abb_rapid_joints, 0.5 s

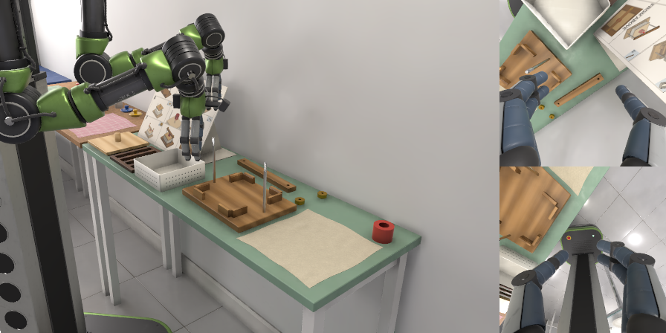R joints -20 -8 120 37 -94 119, 376 -38 243, 0 0 -100, 0 -100 0, 42, tips 0 -30 145, 12 29 147, -12 29 147. L joints 19 -13 126 -38 -97 -119, 348 383 253, 1 0 -100, 0 100 0, 101, tips 0 59 146, 12 -59 147, -12 -59 147. Torso joints 787. Base. Camera 612 -1036 631, -10 92 -39, 99 11 1
T_ROB_R: MoveAbsJ [-20.4,-8.2,120.2,37.2,-94.5,119.1], vmax, fine, tool0;
T_ROB_R: g_MoveTo 41.9;
T_ROB_R: Set_thumb [0.0,-30.1,145.5];
T_ROB_R: Set_index [11.5,28.9,146.7];
T_ROB_R: Set_middle [-11.5,28.9,146.7];
T_ROB_L: MoveAbsJ [18.5,-12.9,126.3,-38.0,-96.5,-118.5], vmax, fine, tool0;
T_ROB_L: g_MoveTo 100.9;
T_ROB_L: Set_thumb [0.0,59.4,145.6];
T_ROB_L: Set_index [11.5,-58.6,146.7];
T_ROB_L: Set_middle [-11.5,-58.6,146.7];
Set_torso [787.0];
Set_base [0.0,0.0,0.0];

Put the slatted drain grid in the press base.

T_ROB_R: MoveAbsJ [-20.4,-8.0,120.1,37.2,-94.5,119.2], vmax, fine, tool0;
T_ROB_R: g_MoveTo 42.4;
T_ROB_R: Set_thumb [0.0,-30.4,145.5];
T_ROB_R: Set_index [11.5,29.7,147.0];
T_ROB_R: Set_middle [-11.5,29.7,147.0];
T_ROB_L: MoveAbsJ [18.5,-12.8,126.2,-38.0,-96.5,-118.5], vmax, fine, tool0;
T_ROB_L: g_MoveTo 101.0;
T_ROB_L: Set_thumb [0.0,59.1,146.0];
T_ROB_L: Set_index [11.5,-58.1,146.9];
T_ROB_L: Set_middle [-11.5,-58.1,146.9];
Set_base [59.7,-129.3,14.3];
